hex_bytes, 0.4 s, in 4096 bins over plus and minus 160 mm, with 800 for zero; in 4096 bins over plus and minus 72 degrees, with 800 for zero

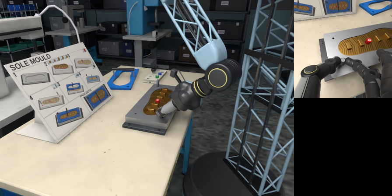R 61 384 728, -57 67 48, 63 -2 78, 8, tips 0 -17 175, 30 95 176, 0 14 177, -30 94 177. Camera 454, 0 42 91, 100 0 0

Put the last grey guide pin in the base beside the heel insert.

7FD7FD804800800800EF480072F85080080080080094F89C800800800
